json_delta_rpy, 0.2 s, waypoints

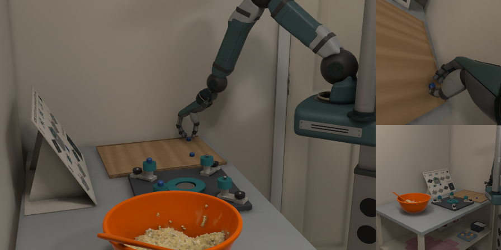R 593 36 36, -2 0 -100, 100 4 -2, 22, tips 15 28 124, 24 65 125, 7 65 125. Base. Camera -313 1590 606, 48 -83 -28, -86 -50 0

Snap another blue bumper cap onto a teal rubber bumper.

{"arm": {"position": {"x": -0.9, "y": 0.2, "z": -10.1}, "rotation": {"roll": 0.2, "pitch": -0.1, "yaw": 0.2}, "grip": 0.24, "thumb": {"thumb_x": -0.1, "thumb_y": 0.1, "thumb_z": 0.0}, "index": {"index_x": 0.0, "index_y": 0.9, "index_z": 0.0}, "middle": {"middle_x": 0.0, "middle_y": -0.1, "middle_z": 0.0}}, "base": {"forward": 0.1, "left": 0.0, "turn_left": 0.0}}
